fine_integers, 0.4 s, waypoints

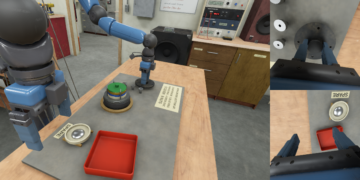R 439 -465 1028, 0 0 -100, 0 100 0, 94. L 599 90 892, 0 0 -100, 24 97 0, 40. Base. Camera 655 -673 1287, -12 84 -52, 98 18 7
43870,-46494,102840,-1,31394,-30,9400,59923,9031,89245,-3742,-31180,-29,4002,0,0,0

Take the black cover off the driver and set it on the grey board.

43837,-46470,102866,-1,31390,-33,9400,59945,9026,89109,-3752,-31177,-13,3029,-5,8,2
